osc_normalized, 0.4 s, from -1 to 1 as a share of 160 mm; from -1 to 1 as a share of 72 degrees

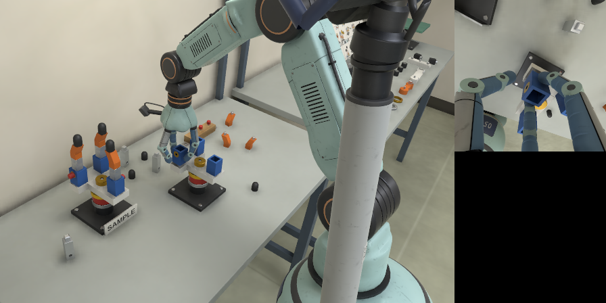R 459 -55 940, -2 2 -100, -3 -100 -2, 37, tips 0 -32 146, 21 11 151, -21 11 151. Base. Camera -135 672 1609, 43 -70 -57, -81 -58 11

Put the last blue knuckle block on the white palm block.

[0.000, 0.000, -0.034, 0.000, 0.000, 0.000, 0.52, 0.000, 0.000, 0.000, 0.038, 0.007, 0.012, -0.044, 0.008, 0.017, 0.000, 0.000, 0.000]
